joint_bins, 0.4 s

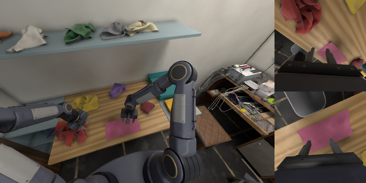R joints 2 47 24 113 -53 37 79, 402 -54 880, 1 14 -99, 29 95 14, 64. L joints 6 27 -1 114 -14 37 47, 420 218 931, 4 -20 -98, 69 -70 17, 38. Torso joints 559. Base. Camera 50 -22 1573, 65 -19 -73, -28 -96 0

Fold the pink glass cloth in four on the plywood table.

110 146 134 108 122 150 97 163 137 135 133 102 123 154 97 91 128 128 128 128
